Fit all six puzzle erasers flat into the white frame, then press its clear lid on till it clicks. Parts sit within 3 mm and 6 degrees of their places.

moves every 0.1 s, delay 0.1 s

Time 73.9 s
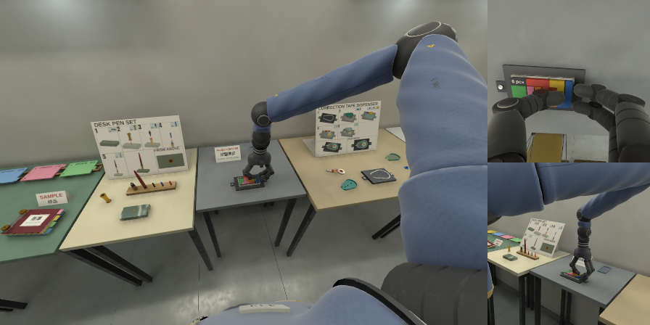C543 R516658388500600500598500518013t500482658i515517660m485518660e609518368

R499479517t500481503i500519503m500519503
R499477531t500485503i500515503
R499481546
R499487556m500503501
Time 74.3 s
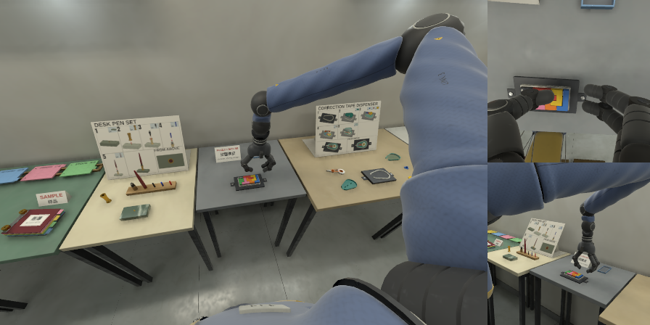C543 R516649398500600500598500518049t500463661i515535663m485535663e609514367

R499492561e478501509
R498495562e476505511
R498499561e478520514
R499503560e476525515
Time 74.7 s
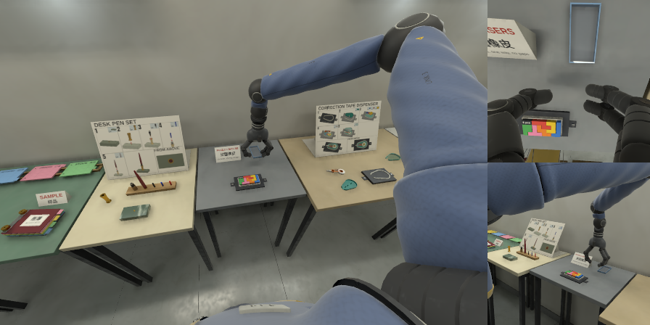C543 R515647427500600499598500518053t500462662i515537663m485537663e599517371

R500506550
R499505538
R499505524
R499504514
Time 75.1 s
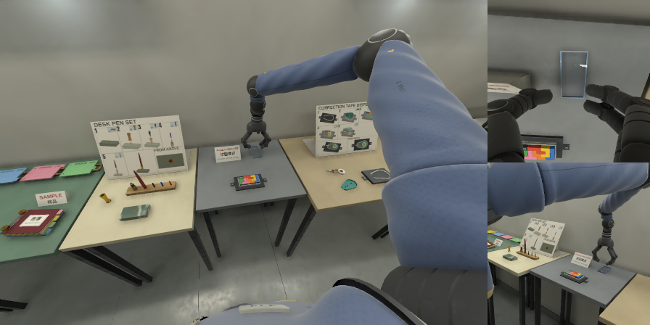C543 R515650443500600499598501518053t500462662i515537663m485537663e591521374

R500503505
hold
hold
hold
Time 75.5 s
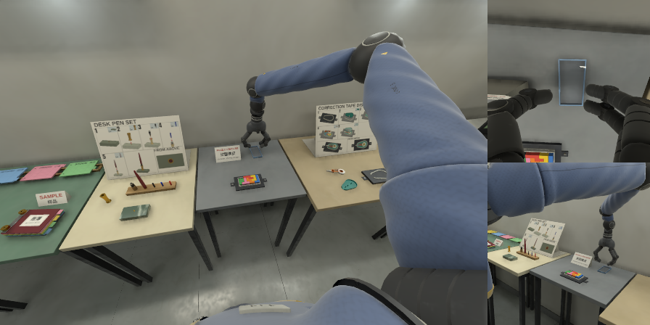C543 R515651446500600500598500518053t500462662i515537663m485537663e589523375

R502508501500497500500
R505518504500494500500
R504522503
R500517501
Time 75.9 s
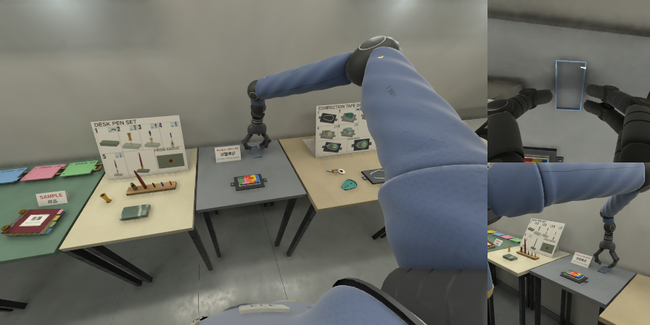C543 R516657447500600500597500523053t500462662i515537663m485537663e588526376

R499511498
R500507498t500506497i500496497m500496497
R500504499t500507497i500495497m500495497
R499504499t500505497m500495497
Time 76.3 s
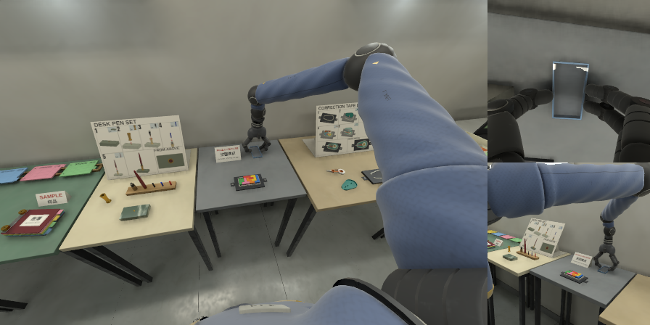C543 R516662447500600500597500523048t500464661i515535662m485535662e588528377

Rt500499500i500500501m500500501
Rt500501500i500498500m500499500
Rt500502500
Rt500503500
hold
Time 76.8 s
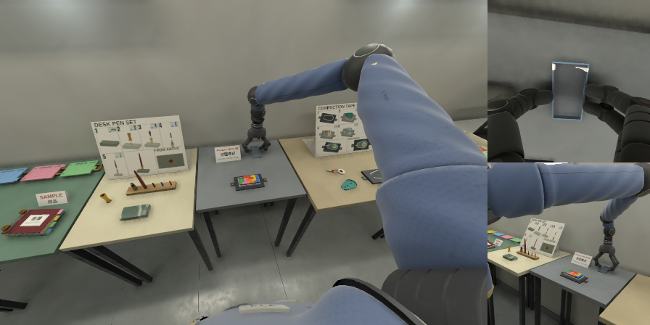C543 R516662448500600500597500523049t500464660i515535661m485535661e588529377

hold
R499497498500504500500
R499491497500509500500
R498483492500517500500t500503498i500497499m500497499
R497477485500524500500
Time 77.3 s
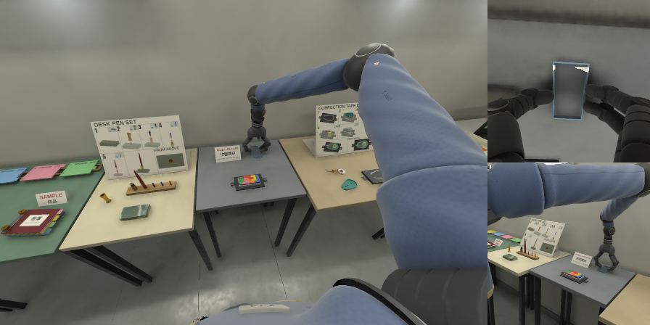C543 R516660447500600500599500514048t500464661i515535662m485535661e588529376

R495476476500531500500t500504498m500496499
R493478468500536500500t500505498i500496499e516499495
R492483460500538500500e519500494
R490488456500536500500
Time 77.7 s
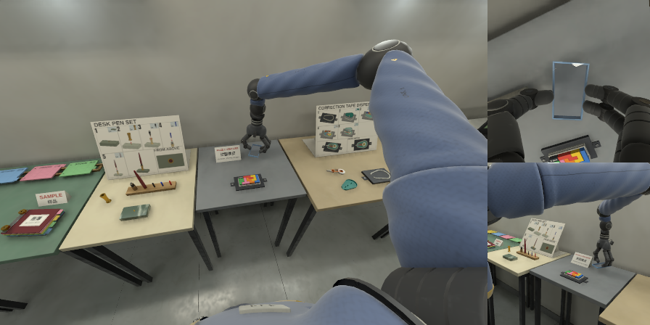C543 R514650434500600501592501461048t500464660i515535661m485535661e598526374

R490492452499534500500
R489494449499533500500e510499496
R489497448499531500500e506491496
R488499445499530500500e506496497
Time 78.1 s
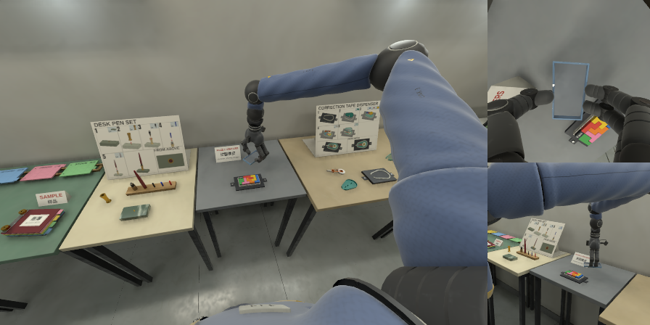C543 R510648416500600501568501426048t500464660i515535661m485535661e603527372

R489502443499529500500e508505498
R489505445499527500500e505510500
R491506454499522500500e503510501
R492506463499517500500e500510502
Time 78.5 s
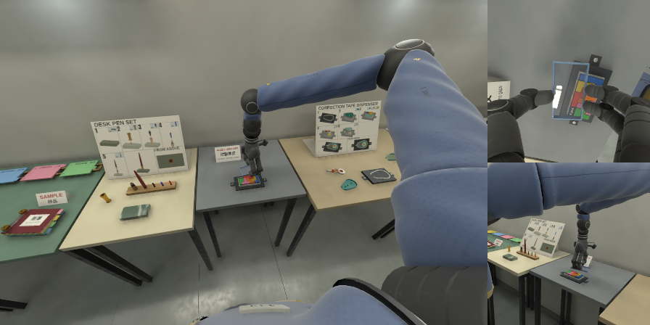C543 R506649394500600501533501406048t500464660i515535661m485535661e606526371

R494506476499511500500e500509502
R496506486499506500500e499507502
R498503493
hold
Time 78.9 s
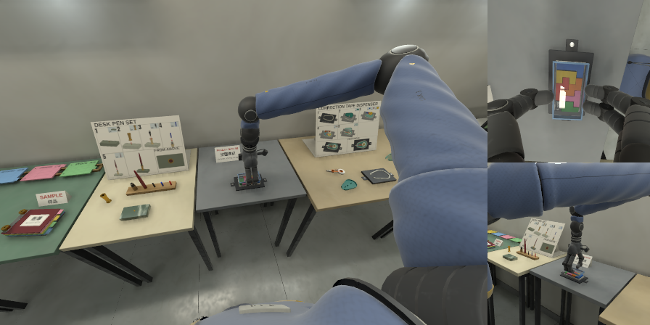C543 R504653385500600501519501402048t500464660i515535661m485535661e605529372

R500499499499500500500
hold
hold
R499499499
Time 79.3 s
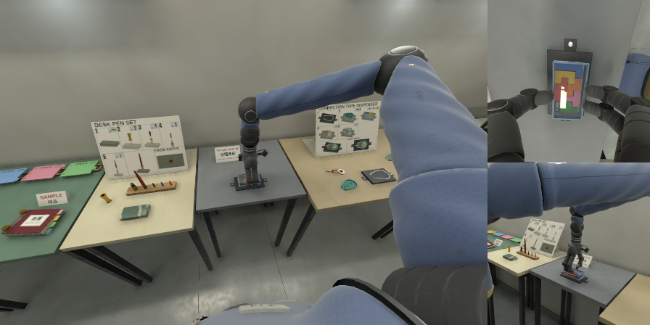C543 R505653385500600500519500402048t500464660i515535661m485535661e605530372

R499501500
R499503501
R499504501500501500500
R499504500
R499504499
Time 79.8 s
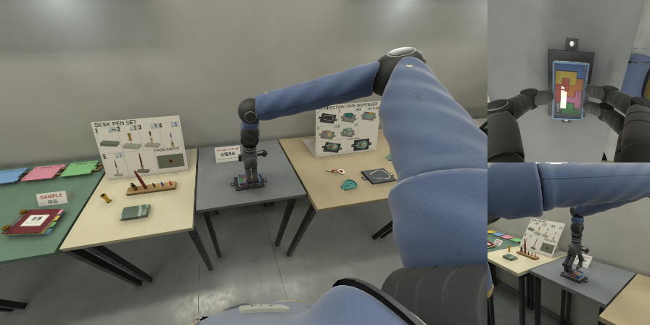C543 R504654385500600500518500402048t500464660i515535661m485535661e605531372

R499504499501500500500
R499503499
R500502498
R500503498
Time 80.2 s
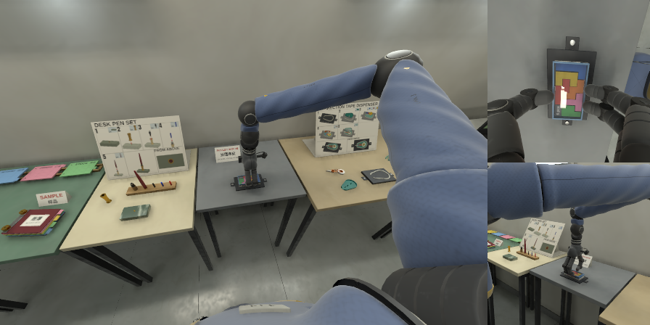C543 R504657385500600500518500402048t500464660i515535661m485535661e604532372

R499504499
R499498499
hold
hold
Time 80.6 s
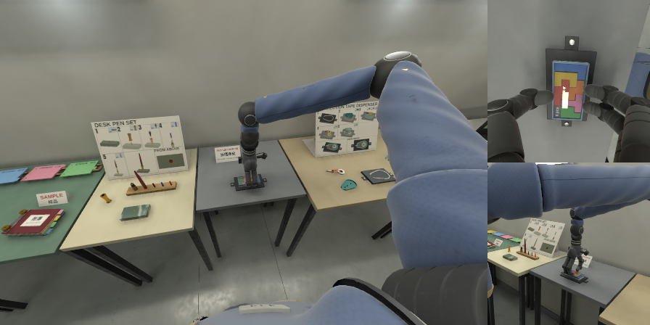C543 R504657385500600500518500402048t500464660i515535661m485535661e604533373

hold
hold
hold
R499501499
R499504499
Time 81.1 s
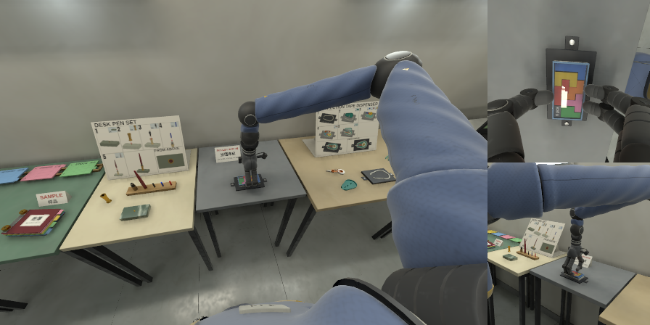C543 R504657385500600500518500402048t500464660i515535661m485535661e604533373

R500505499
R500507499
R500509499
R499510499
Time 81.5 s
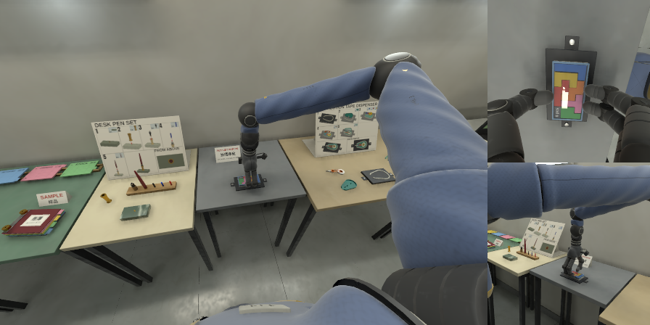C543 R504658386500600500518500402049t500464659i515535660m485535660e604533373

hold
hold
R499504499
R499499499t500504499i500497500m500497500
R499496499t500501500i500499500m500499500
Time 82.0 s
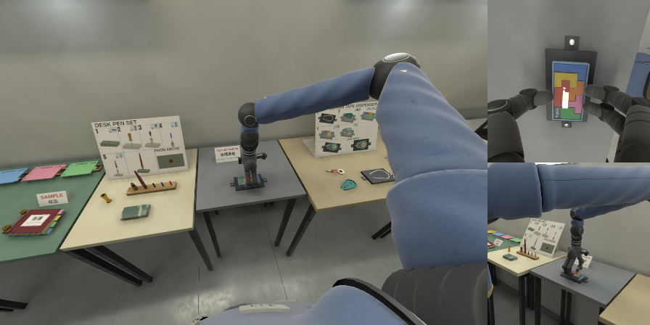C543 R504658386500600500518500402049t500464659i515535660m485535660e604534373

R499494499t500499501i500500501m500500501
Rt500498502i500502503m500502503
Rt500495506i500504506m500503506
Rt500494509i500504508m500504508
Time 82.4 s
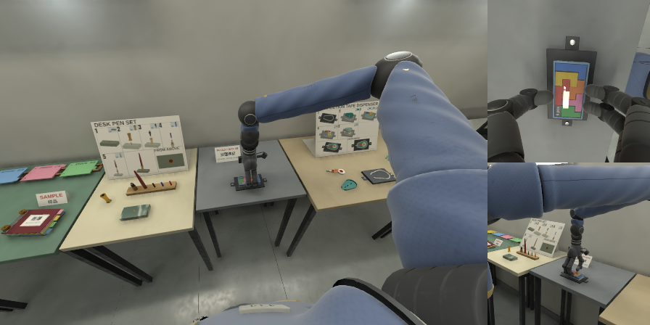C543 R504657385500600500518500402052t500462661i515537662m485537662e605533372

Rt500497507i500505508m500505508
Rt500498504m500503505
Ri500501502
R500498499
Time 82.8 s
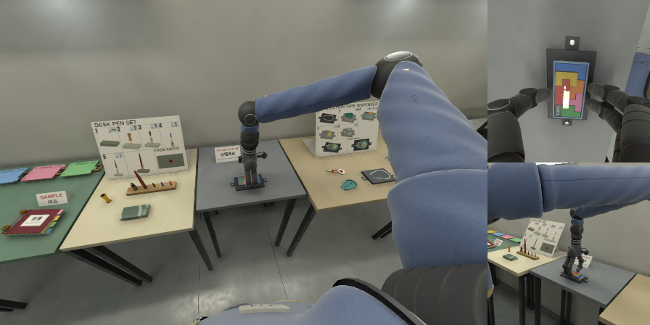C543 R504657385500600500518500402062t500458669i515542671m485542671e605533372

R500494499t500501499
R499489499t500500499
R499480498t500499500e500484497
R499470498e498466494
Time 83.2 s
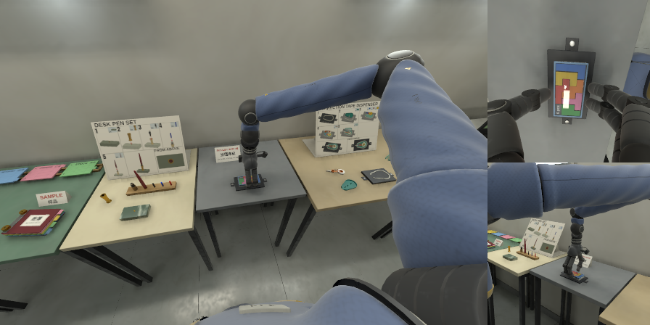C543 R504655385500600500518500402062t500458669i515542671m485542671e605532372

R499462499t500499501e500463492
R499459499e503472492
R499468499e504483494
R500479499e503490496
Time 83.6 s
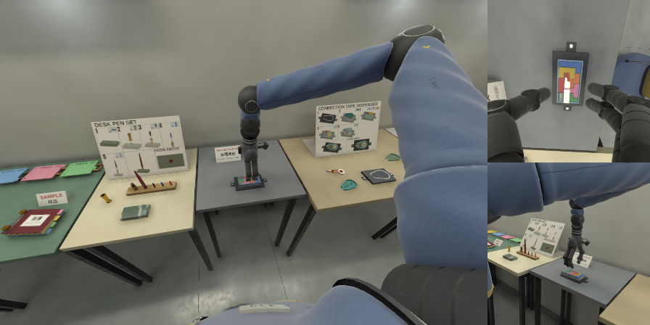C543 R504641385500600501518501402063t500456670i515542671m485542671e605518369

R499490499
hold
hold
hold
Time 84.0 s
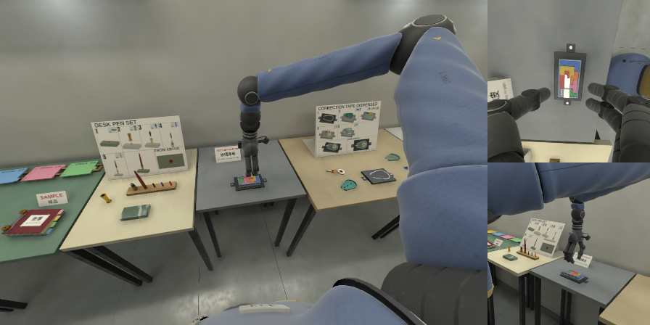C543 R504635385500600500518500402063t500456670i515542671m485542671e605515368

hold
hold
hold
hold
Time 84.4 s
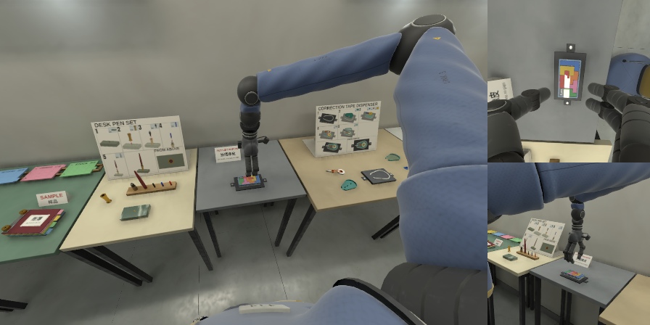C543 R504635385500600500518500402063t500456670i515542671m485542671e605515368

hold
hold
hold
hold
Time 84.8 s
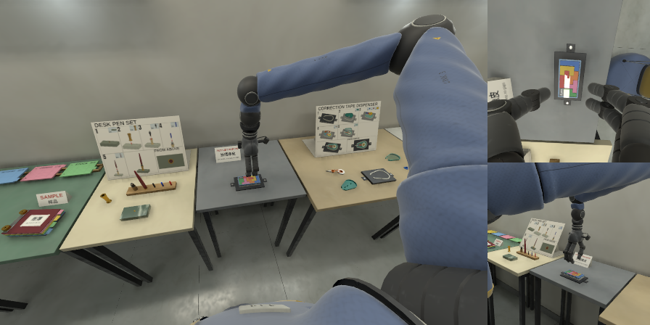C543 R504635385500600500518500402063t500456670i515542671m485542671e605515368

done
